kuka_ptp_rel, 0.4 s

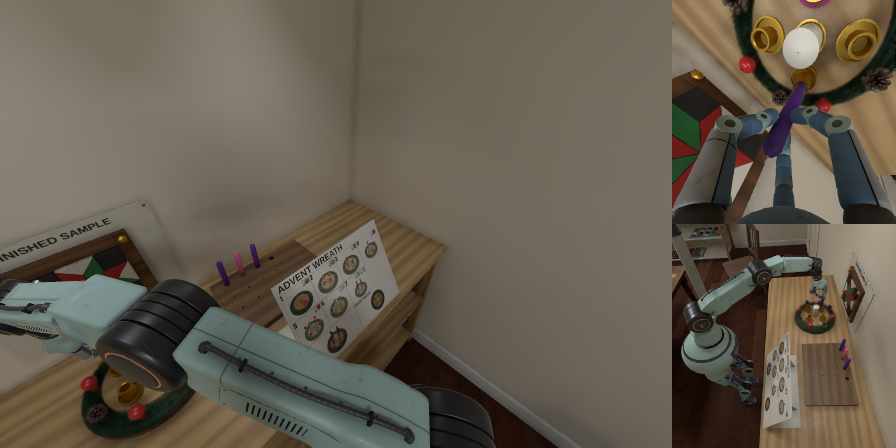R joints -30 62 42 -18 58 -71, 681 329 175, 33 -6 -94, -29 94 -17, 16, tips 0 -15 146, 14 8 146, -15 8 146. Torso joints 315. Base. Camera 30 148 782, 56 -57 -60, -71 -70 0

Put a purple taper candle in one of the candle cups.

PTP_REL {A1 0.03, A2 0.71, A3 0.30, A4 -0.19, A5 -0.97, A6 0.33}
GRIP(1.1)
